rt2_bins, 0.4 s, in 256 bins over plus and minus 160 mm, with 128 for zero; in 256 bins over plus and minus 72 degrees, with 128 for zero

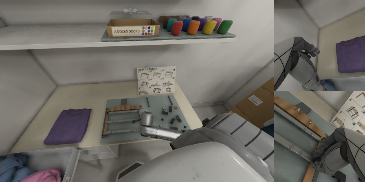R 441 -253 807, 1 0 -100, 92 -39 1, 9, tips 16 37 134, 25 61 135, 7 64 135, -11 47 60. L 495 450 1171, 0 0 -100, -100 0 0, 104, tips 9 10 133, 25 -112 135, 6 -113 135, -11 -113 131. Base. Head -29 46. Camera 124 -37 1536, 61 -34 -72, -48 -88 0

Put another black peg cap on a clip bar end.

0 128 128 128 128 128 128 219 128 120 130 129 134 129 128 134 129 128 128 128 128 128 128 128 128 128 0 128 128 128 128 128 128 128 128 128 128 128 128 128 128 128 128 128
